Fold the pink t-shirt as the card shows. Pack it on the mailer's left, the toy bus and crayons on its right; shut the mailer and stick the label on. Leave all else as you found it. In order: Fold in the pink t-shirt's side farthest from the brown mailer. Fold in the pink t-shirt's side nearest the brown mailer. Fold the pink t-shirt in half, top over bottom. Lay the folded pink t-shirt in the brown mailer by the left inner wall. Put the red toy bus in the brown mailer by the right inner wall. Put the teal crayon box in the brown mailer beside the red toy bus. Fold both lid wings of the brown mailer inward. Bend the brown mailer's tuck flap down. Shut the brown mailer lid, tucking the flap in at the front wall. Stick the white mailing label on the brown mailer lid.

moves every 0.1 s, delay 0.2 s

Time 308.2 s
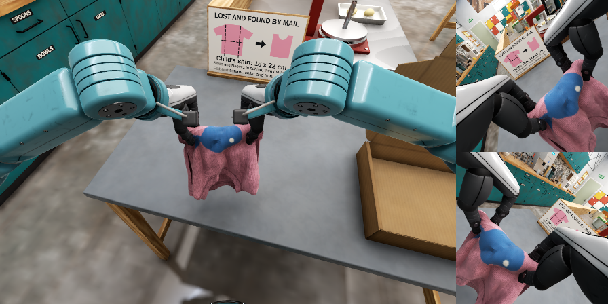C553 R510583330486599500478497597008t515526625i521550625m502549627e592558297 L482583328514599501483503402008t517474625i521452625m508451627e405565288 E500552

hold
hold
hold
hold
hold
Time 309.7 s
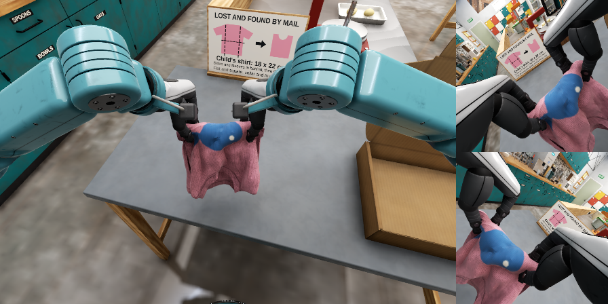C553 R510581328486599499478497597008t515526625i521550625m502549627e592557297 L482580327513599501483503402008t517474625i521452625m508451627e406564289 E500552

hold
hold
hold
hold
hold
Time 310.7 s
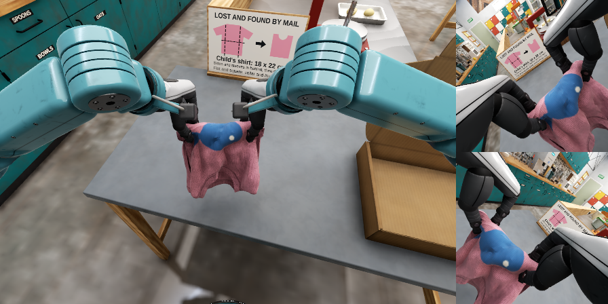C553 R510581328486599499478497597008t515526625i521550625m502549627e592557297 L482580327513599501483503402008t517474625i521452625m508451627e405564289 E500552

B494477491
B490468488
B487460484
B485453481
B484447479
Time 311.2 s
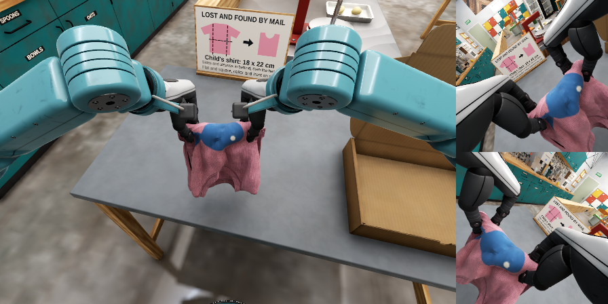C553 R510581328487599499478498597008t515526625i521550625m502549627e592557297 L482580327514599500483503402008t517474625i521452625m508451627e406564289 E500552

B483442477
B481438476
B480437475
B480436475
B480437475
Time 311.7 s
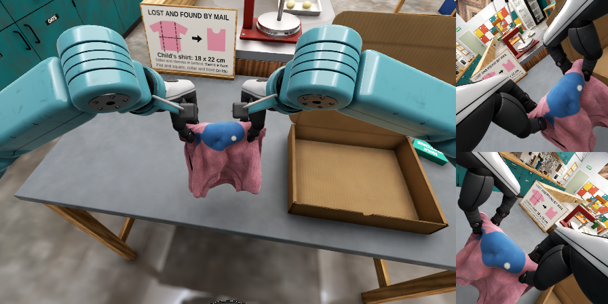C553 R510581328486599499478497597009t514526625i521550625m502550627e592557297 L482580327514599500483503402008t517474625i521452625m508451627e406564289 E500552

B481440476
B482444477
B484449479
B487455482
B489463485
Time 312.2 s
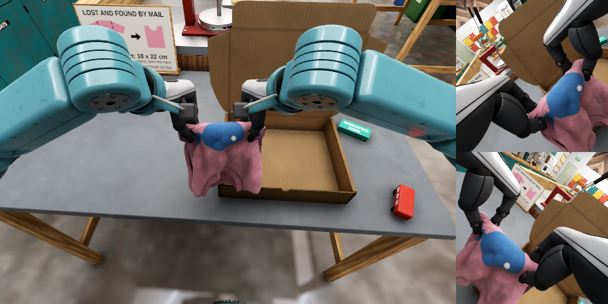C553 R510581328486599500477497597009t514526625i521550625m501550627e591557297 L482580327513599501483503402008t517474625i521452625m508451626e405564289 E500552

B491471489
B494480492
B497490496
R499500501
hold
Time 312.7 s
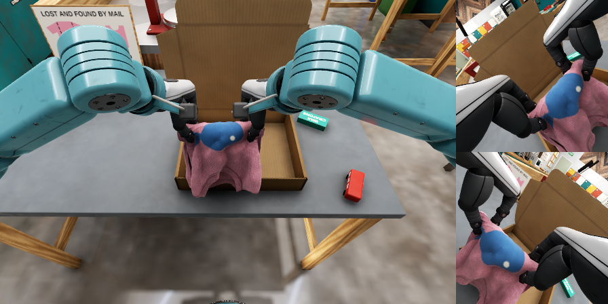C553 R510580328486599500477497597009t513526625i521550625m501550627e591557298 L482580327513599501483503402008t518474625i521452625m508451626e405564290 E500552

hold
hold
hold
hold
hold
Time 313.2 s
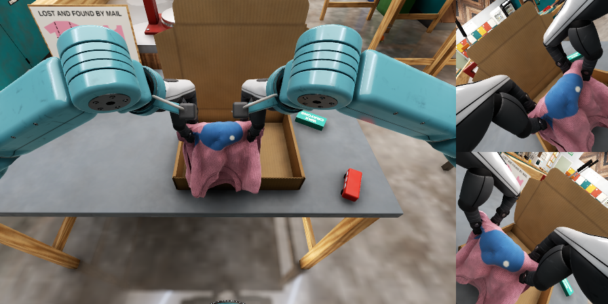C553 R510580328486599499478497597009t513526625i521550625m501550627e592557297 L482580327513599501483503402008t518474625i521452625m508451626e405564289 E500552

hold
hold
R500500500 L500500500
hold
hold
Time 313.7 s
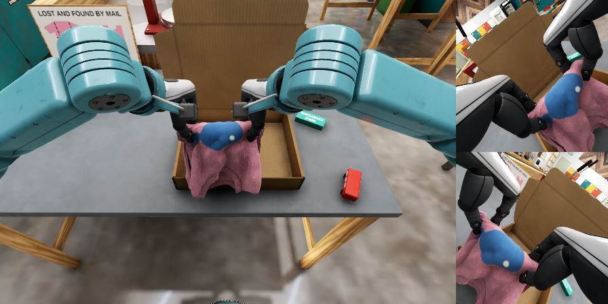C553 R510580328486599500477497597009t513526625i521550625m501550627e592557297 L482580327514599501483503402008t518474625i521452625m508451626e405564289 E500552

hold
hold
hold
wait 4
R499503500 L498503500
R497507500 L497507500
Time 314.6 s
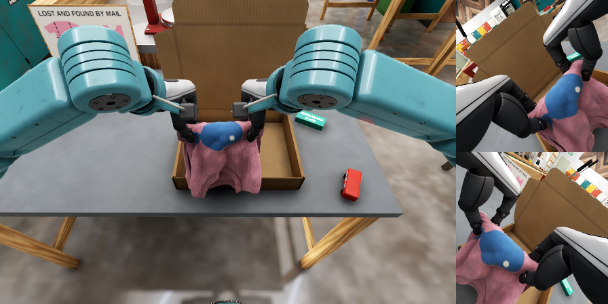C553 R510580328486599499477497597009t513526625i521550625m501550627e592557297 L482580327514599501483503402008t518474625i521452625m508451626e406564289 E500552

R495510501 L495510501
R495512502 L495512502
R494514503 L495514503500501500500
R495515504 L495516503
R496516505 L496517504
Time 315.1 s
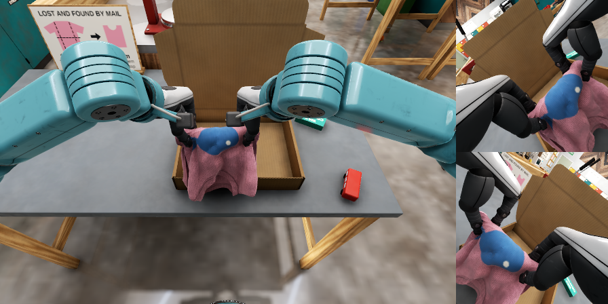C553 R508585329486599499477498597009t513526625i521550625m501550627e590559297 L480585327513599500483503402008t518474625i521452625m508451626e404566287 E500552

R497516506 L497516506
R499515508 L498515509
R500514511 L499514511
R501514514 L500514513
R500513515 L500513515
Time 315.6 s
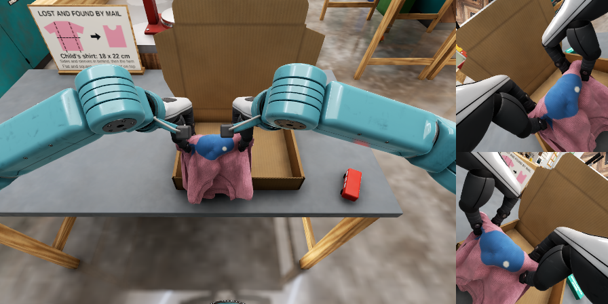C553 R506593332487599499477498597009t513526625i521550625m501550627e589564296 L479593331513599500482503402008t518474625i521452625m508451626e401569284 E500552

R500513515 L500513516
R501513516 L500513516
R501513515 L500513515
R500513515 L500512515
R500513514 L500513515
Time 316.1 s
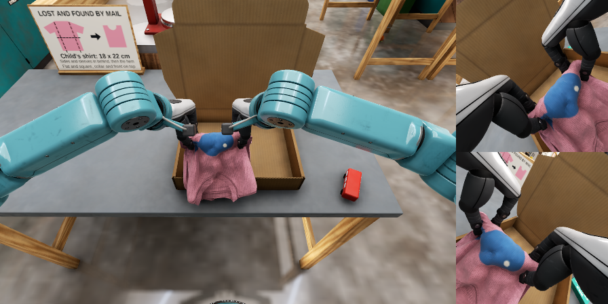C553 R506600340486599499477498597009t513526625i521550625m501550627e588566296 L479601339513599500482503402008t518474625i521452625m508451626e403572283 E500552

R500513514e498501501 L500513514
R500512515 L500513514
R500512515 L499512515
R501513514 L500512515
R501513514 L500513514
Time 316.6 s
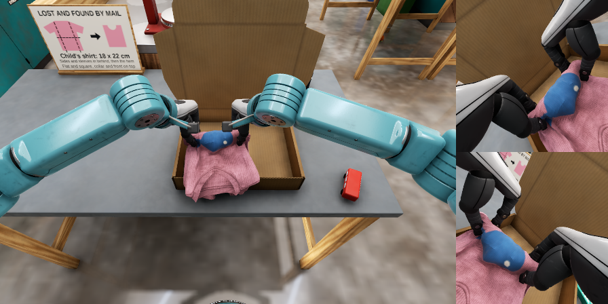C553 R506607348486599499477498597009t513526625i521550625m501550627e586567296 L479607347513599500482503402008t518474625i521452625m508451626e406573284 E500552

R500513514 L500514513
R500514513 L499514513e504500502
R500515513 L499514513
R500515512 L500514513
R500515512 L500515512
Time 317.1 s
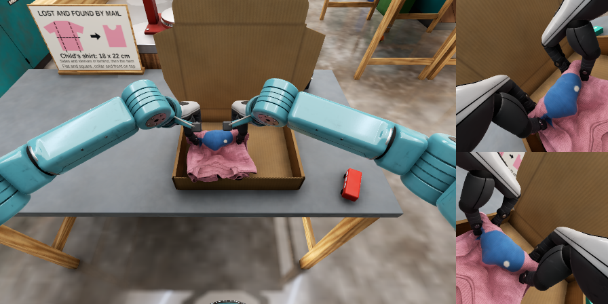C553 R506614355486599499477498597009t513526625i521550625m501550627e583569296 L478615354513599500482503402008t518474625i521452625m508451626e409575285 E500552

R501515512 L500515512
R500514513 L500514512
R500514513 L500514513
R500513513 L500513513
R500512512 L499513512
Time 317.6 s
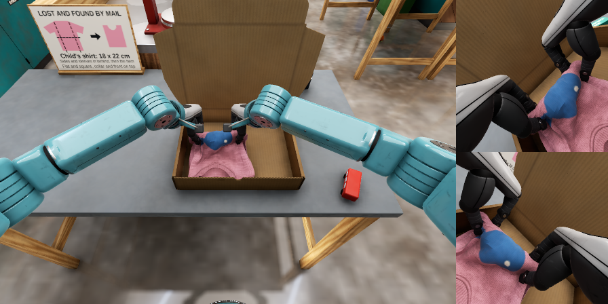C553 R506622362486599499477498597009t513526625i521550625m501550627e578571296 L478622361514599500482503402008t518474625i521452625m508451626e413576286 E500552

R501511511 L500511511
R500509510 L500509510
R500507508 L500507508
R500505506 L499505506
R500503503 L499503503
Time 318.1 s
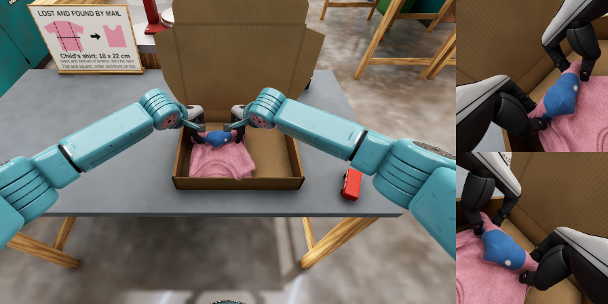C553 R506628368486599499478498597009t513526625i521550625m501550627e573572297 L478628367514599500482503402008t518474625i521452625m508451626e418577288 E500552

hold
hold
L500500500
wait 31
R501502502 L500501501
R501503502 L500503502
R500503502 L500504503
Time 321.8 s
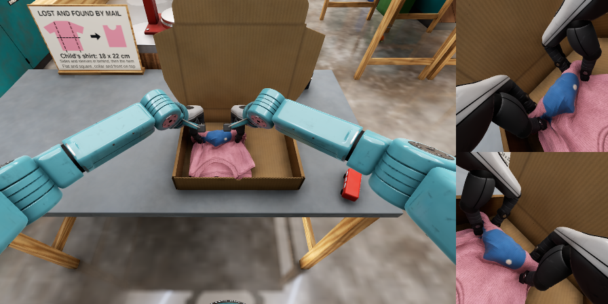C553 R505629369486599499478498597009t513526625i521550625m501550627e571573297 L478629368514599500482503402008t518474625i521452625m508451626e419577288 E500552

R500503502 L500504502
R500502502
L499501501
hold
hold
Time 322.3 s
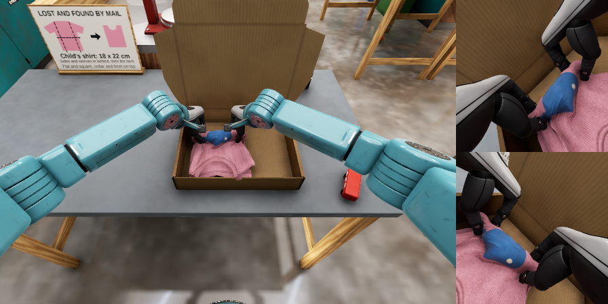C553 R506631370486599499478498597009t513526625i521550625m501550627e570573297 L478631369514599500482503402008t518474625i521452625m508451626e420578289 E500552

hold
R500500501t505531490i498481491m503489494 Lt500470490i498518492m497511494
Rt503519495i500494497m502499497 L500500501t499481494i500505497m496501497
R500500502t502499499i501517502m501518500 L500499502t498501499i501482502m497484500
R500500502t502486500i500531500m502530499 L500499502t498513499i500470501m498466501
R500499502t501483500i499529499m502524499 Lt498517500i499470499m499471499
Rt501483499i499521497m503519498 L501500501t498515499i499477497m499479497
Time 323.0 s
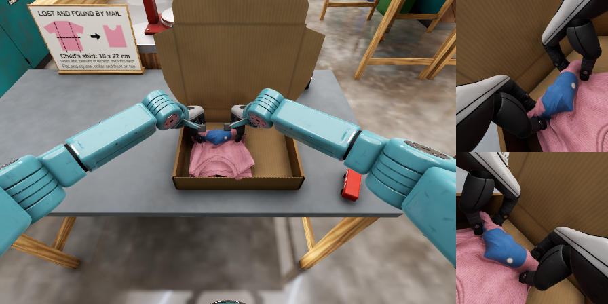C553 R506630370487599499478498597013t514527624i522554626m502556627e570573297 L478631369513599500482503402012t517473625i522447626m505446626e420577289 E500552

R500500501t500488499i499507499m501507499 L501499501t499506500i500491499m500494498
R500500502t500492499i500501500 L500499502t500501500i500498500m500499500
Li500502501
R500499501t500499500 L500500501m500501500
R500499501t500501500 L501500501m500501500
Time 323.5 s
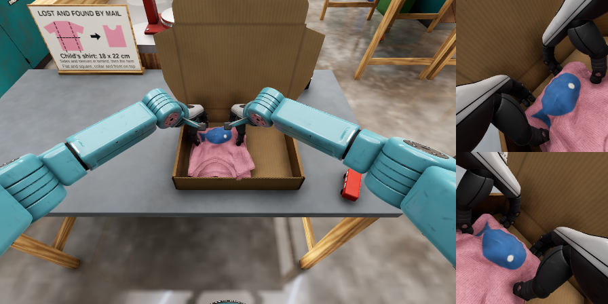C553 R506630371486599499478497597061t515507624i521583625m504583625e570572297 L478630370513599500482503402058t515489624i521416625m504416625e421577289 E500552

R500499502t500502500
Rt500504501 L500500502
R499500501t500504501
R500500501t500504501 L500499501
R500499502 L500499501
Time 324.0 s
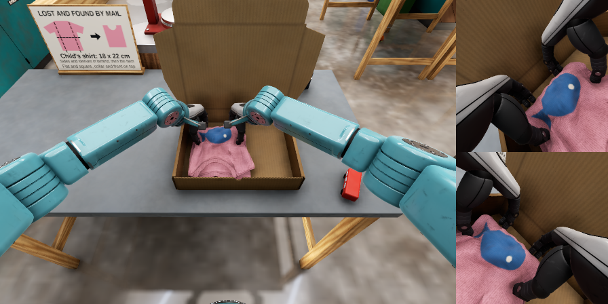C553 R506630372486599499478497597060t515507624i521583625m504583625e569572297 L478630371513599500482503402056t515489624i521418626m504418625e421577290 E500552

L500499502
R500500502
L500500501
R499499501 L500499501
R499495501 L500495501
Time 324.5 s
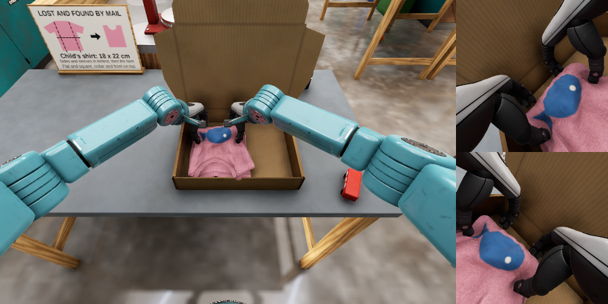C553 R506630373486599499478498597057t515511625i521583625m504583625e568572298 L478630371514599500482503402056t515489624i521418626m504418625e422576290 E500552

R500491500e504494502 L500491501
R500487499e506492503 L499487500
R500484498 L500484498
R500480496 L500480496
R501478494 L500477494
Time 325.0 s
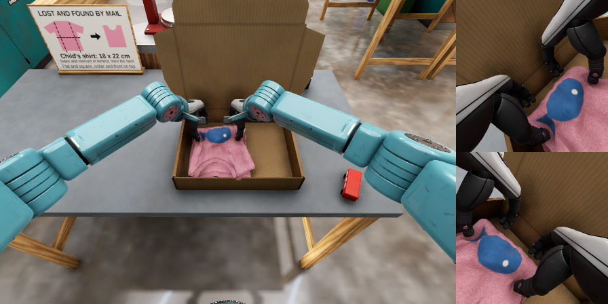C553 R505626373486599500478497597056t515511625i521583625m504583625e569570298 L478627372514599500482503402056t515489624i521418626m504418625e421575290 E500552

R504477492500498500500 L496476492500502500500e485490500
R508477490501496500500 L493476489500504500500
R514478486501494500500 L489478486500506500500
R519480483500493500500 L487480483501507499500
R522485483500493500500 L484485482501507500500
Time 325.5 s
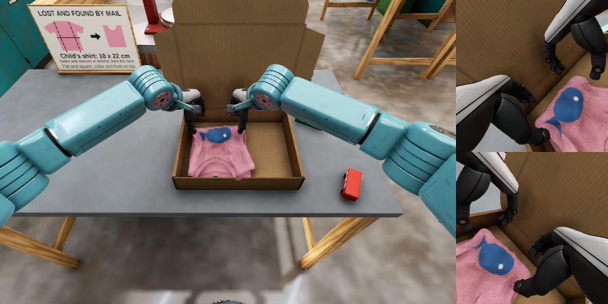C553 R507615369486599500475496597056t515511625i521583625m504583625e576566299 L476615368513599501479503402056t515489624i521418626m504418625e415571290 E500552

R521490484501493500500 L485490483500507500500
R514496490 L491495490
R505499496 L497499497
L500501500500500500500
hold
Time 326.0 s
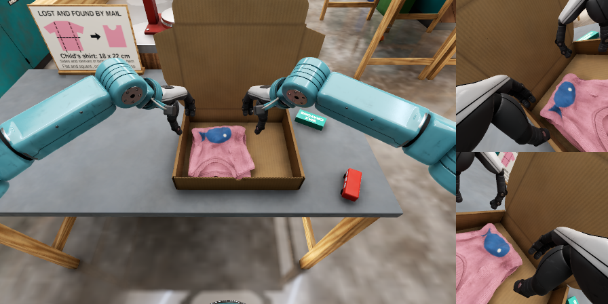C553 R517608362486599501464495593056t515511625i521583625m504583625e591564295 L470608360514599500468505405056t515489624i521418626m504418625e404569286 E500552

L500500500
hold
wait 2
L499500501
hold
R499500500
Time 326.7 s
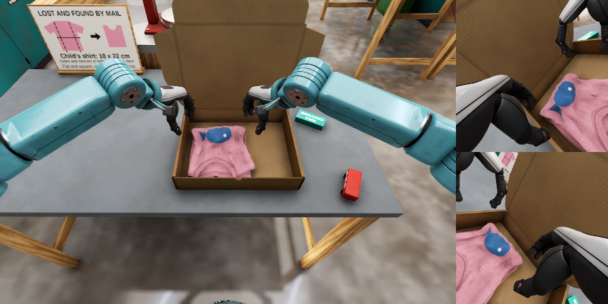C553 R517608362486599500464495593056t515511625i521583625m504583625e591564295 L470608360514599500468505405056t515489624i521418626m504418625e404569285 E500552

hold
hold
R495501501t500505500i500494500m500495500 L504501502500501500500t500494500i500505500m500506500
R489502503500499501500t500510500i500489500m500489500 L509503504t500489500i500511500m500511500
R484504505t500511500i500488500m500488500 L512505507500501499500t500488500i500512500m500512500
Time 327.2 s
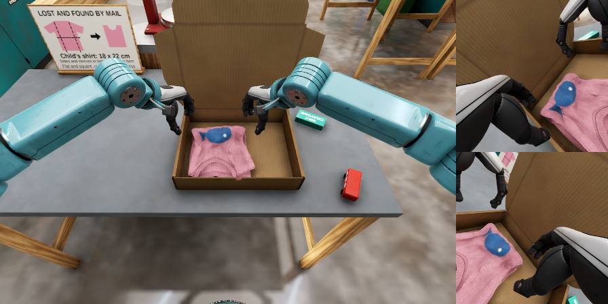C553 R517608362486599500464495593056t515511625i521582625m504583625e591564295 L469608360514599500468505405056t515489624i521418626m504418625e404569285 E500552

R482506506t500511500i500488500m500488500e484499506 L512507508t500489500i500513500m500512500
R482508505500499500500t500511500i500495500m500490500 L512509507500501499500t500490500i500506500m500505500
R484508505t500504500i500494500m500495500 L511509507t500497500i500506500m500506500
R486510504500499501500t500505500i500496500m500497500 L510510506501501500500t500497500
R488511504500499501500t500504499 L508511505501501500500i500503499m500501499
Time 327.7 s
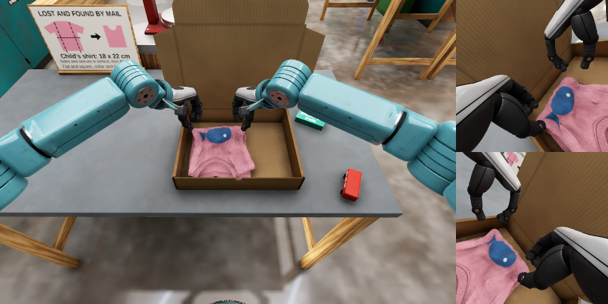C553 R508611364486599499463495593025t515527625i521567626m504566625e584565298 L476611364515599500467505406025t515473624i521433626m504433626e409570288 E500552

R491512504501499501500t501512497i500492498m500496499 L506512504t501489498i500508498m500503499
R492512503t500501500i500499500m500499500 L504512504500501500500t500499500i500501500m500501500
R494514503500499500500i500501500 L503514504t500492498i500505499m500504499
R494516503 L503515503t499503501i500496501m500500501
R496515502 L502513502
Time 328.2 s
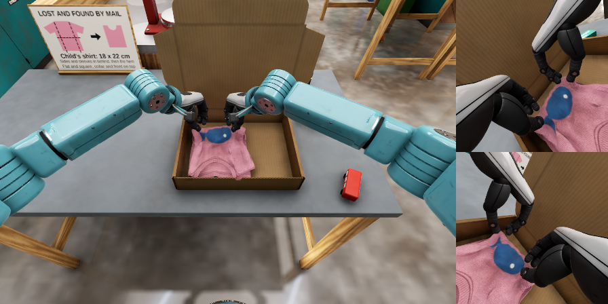C553 R502617366484599500461494592013t516534624i521561625m504562625e577567298 L479617366515599500465506406014t516467624i521440625m504437625e414572289 E500552

R498513501 L501511501i500496501m500498501
R500510501 L500509501
R500508501 L500508501
R500507501 L500507501
R499507501 L500507501
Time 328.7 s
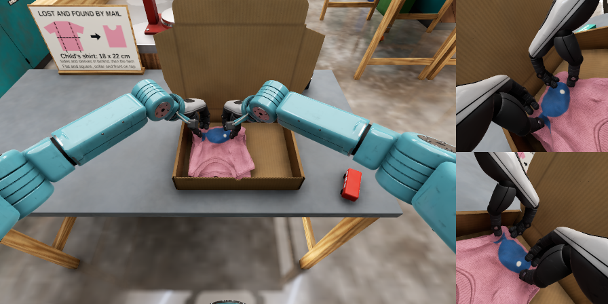C553 R501624367485599499461495592017t515531625i521563625m504563625e574570298 L480624367515599500465506407018t515469625i521437625m504436626e417575289 E500552

R500507501 L500507501
R500507501 L500508501
R500507501 L500508501
R500507501 L500507501
R501507502 L500507501
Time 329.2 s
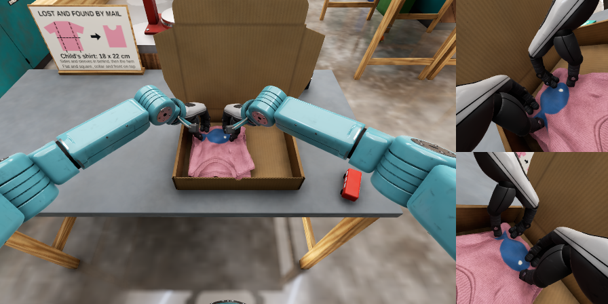C553 R501628367484599499461494592018t515531625i521563625m504563625e572572297 L480628368515599500465506407018t515469625i521437626m504436626e418576289 E500552

R500506501 L500507501
R499504501 L500504501
R500502500
hold
hold
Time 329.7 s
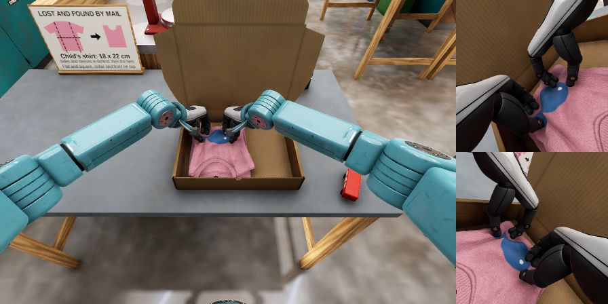C553 R501630368485599499461494592018t516530625i521563625m504563625e571573297 L480631368515599500465506407018t515469625i521437626m504436626e419577289 E500552

Rt499500499
Lm500501500
R500501501t499493499i500506500m500507500 L500501501t500505500i500495500m500495500
R500501502t499490500i500507500m500510500 L500501502t500507500i500493500m500493500
R500500502t500490500m500510500 Lm500493500
R500500503t500493500m500507500 L500500502m500495500
L500500503
R500500502t500500501i500499500m500501500 L500500503m500499500
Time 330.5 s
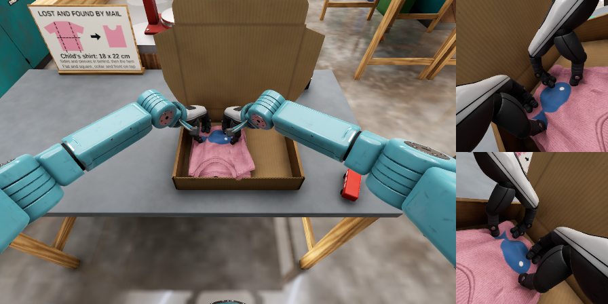C553 R501631368485599499461494592032t515523624i521569625m504571625e570573297 L480631369515599500465506407029t515475625i521431625m504431625e420577289 E500552

R500500503t501510499i500494499m500496499 L500500502
R500500503t502520496i500489497m500493498 L500500502m500501500
R500497502t502526493i499485496m500491498 L500497502
R500492501t501516495i499491497 L500492501
R500485500t500503500i500498500m500497500 L500485500e494492503
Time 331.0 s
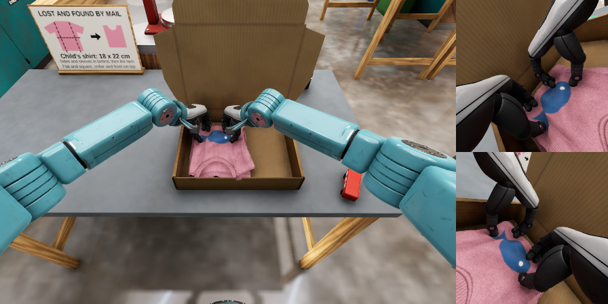C553 R501631370485599499461495592023t516529623i521564624m504571624e569572297 L480631370515599500465506406032t515476625i521430625m504429625e421577289 E500552

R501480498t499495503i500502502m500499501 L499480499
R501483498t499492503i500503502m500500501 L499483498
Rt499483504i500511503m500504502 L500492498
Rt499484503i501512502m500505502 L500498500
hold
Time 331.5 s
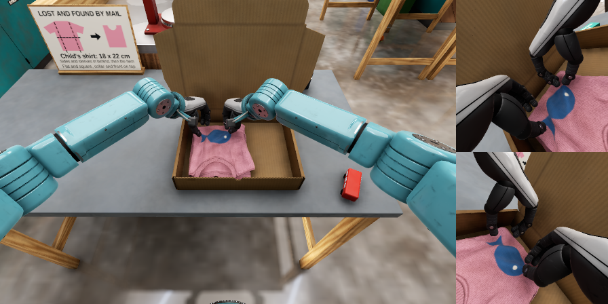C553 R501623369484599500461494592008t516539621i520559624m504565624e572570298 L480623370515599500465506407032t515476625i521430626m504430625e418573290 E500552

Rm500502500
Rt500501500i500499500m500499500
R502495499t500496500i500504500m500504500e505495502 L499497499
R505489497500499499500t500490500i500509500m500510500 L497492497
R510482495t500484500i500515500m500515500 L495486495
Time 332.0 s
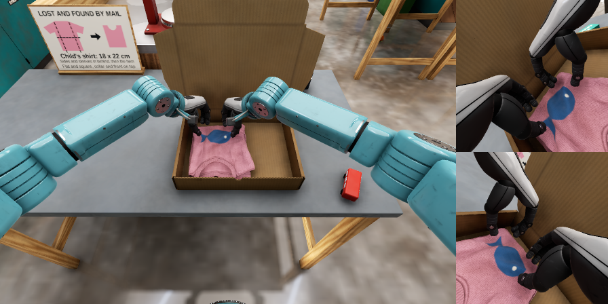C553 R501623369485599499461494592031t515524624i521570626m504570625e572570298 L480623370515599500465506407032t515476625i521430626m504430625e418573291 E500552

R513477492501498499500t500485500i500514500m500515500 L494483494500500501500
R517477490501497498500t500490500 L492481494500500502500
R521480489500496498500 L490481493
R524485488500494498500 L489484493500500501500
R527490487500492498500 L488487494500500502500
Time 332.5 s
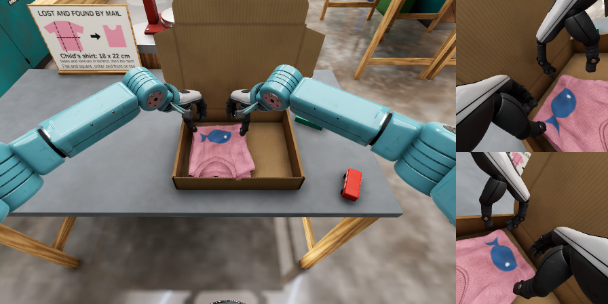C553 R507613366487599500458494591064t515507624i521587626m504587626e581565298 L477615367514599501465505407032t515476625i521430626m504430625e413571290 E500552

R530494487500492498500 L487489494
R532495487500491498500 L486491494499501502500
R534496486500491498500e530491486 L485492495499502503500
R536497486501491498500e531490484 L484492495500501503500
R537497485501491498500 L483493495500501502500
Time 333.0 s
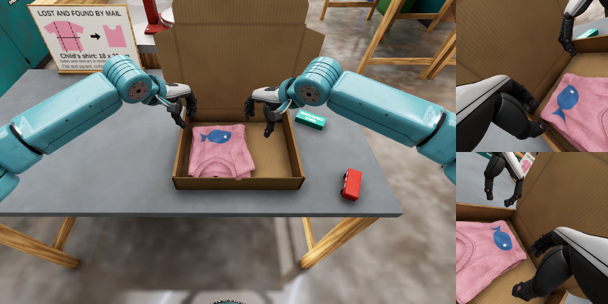C553 R522608360490600500446495584067t515505624i521588626m504588626e596562293 L470609364511599500464504407032t515476625i521430626m504430625e407568288 E500552

R536498485500491498500 L481494495500501502500
R535498485500491497500 L479494495500501503500
R535499484500491497500 L478494495500501503500
R535499482500491498500 L477495496500501503500
R533500481500492499500 L477496496500501502500
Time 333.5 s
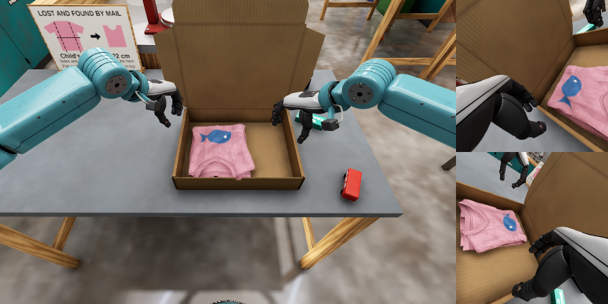C553 R541607352495600500433496574067t515505624i521588626m504588626e612558284 L460605361506600500462503407032t515476625i521430626m504430625e400565285 E500552

R533502478500492499500 L476497497500501502500e486491492
R533502475500492499500 L476498497500501502500
R533503473500491499500 L479498497500501502500
R532505472499491499500 L484500498499501502500
R531506474499492498500 L490500499
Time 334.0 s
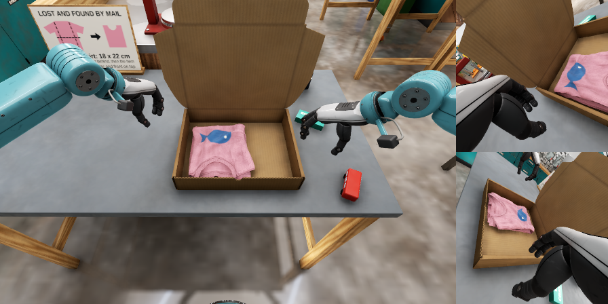C553 R560607341497600501422497563067t515505624i521588626m504588626e624555270 L448603359502600501460501408032t515476625i521430626m504430625e392562280 E500552

R529507476500492498500
R526508481500492499500
R524509487499492499500
R520514494499493499500
R515519498500495500500
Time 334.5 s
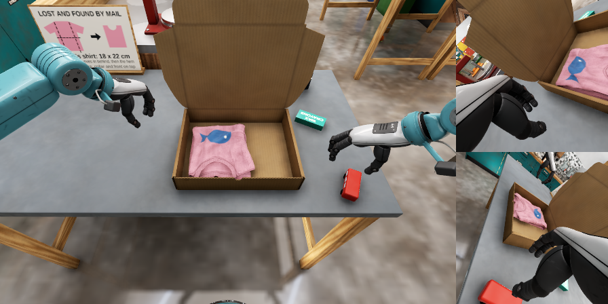C553 R576610329499600501413499550067t515505624i521588626m504588626e632551257 L443603358500600500460500409032t515476625i521430626m504430625e390561278 E500552

R510521499500497500500
R507519500
R503513500
R501506500
hold
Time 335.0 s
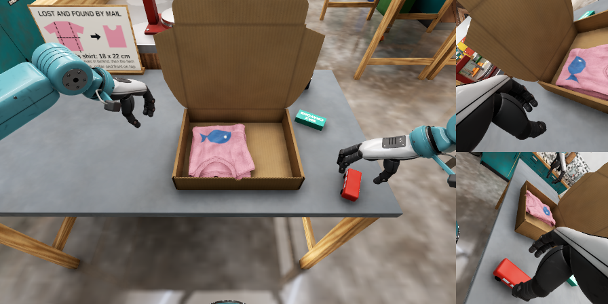C553 R583619327500600500410500543067t515505624i521588626m504588626e632553256 L443603358500600500460500408032t515476625i521430626m504430625e390561278 E500552

R500500500500499500500
hold
R500499500500500500500
hold
R500500500
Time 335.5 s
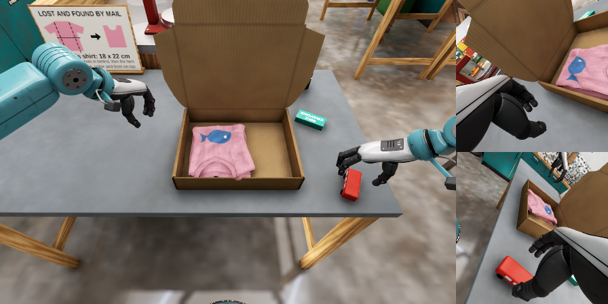C553 R584621327500600500409500542067t515505624i521588626m504588626e632553256 L443603358500600500460500409032t515476625i521430626m504430625e390561278 E500552

R501503501
R501507501
R501509501500499500500
R502511502
R502512502
